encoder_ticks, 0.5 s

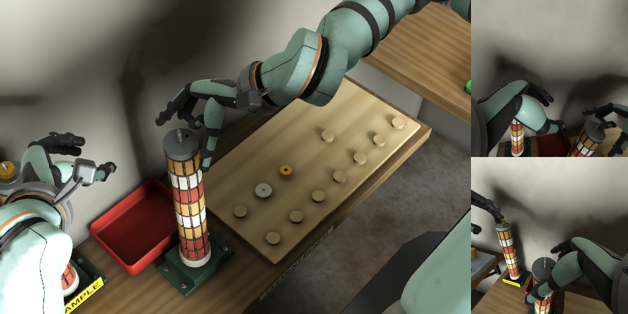R joints 79 40 -68 122 59 -85 148, 451 61 318, 8 64 -77, 99 -12 0, 59, tips 13 -9 104, 13 88 104, 6 36 62. L joints 27 45 4 126 91 -86 91, 469 181 380, 8 -81 -57, -100 -9 -1, 40, tips 13 -13 104, 18 -65 105, 4 -66 105. Torso joints 266. Base. Camera 32 378 949, 44 -43 -79, -71 -70 -2
2943,2502,1275,3439,2718,1079,3737,59,13,-9,104,13,88,104,6,36,62,2359,2556,2098,3486,3086,1074,3082,40,13,-13,104,18,-65,105,4,-66,105,266,0,0,2048

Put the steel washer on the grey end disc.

2915,2570,1286,3485,2715,1113,3697,45,13,1,101,13,75,98,6,36,62,2360,2556,2097,3487,3085,1074,3083,40,12,-13,104,18,-65,105,4,-66,105,266,0,0,2048
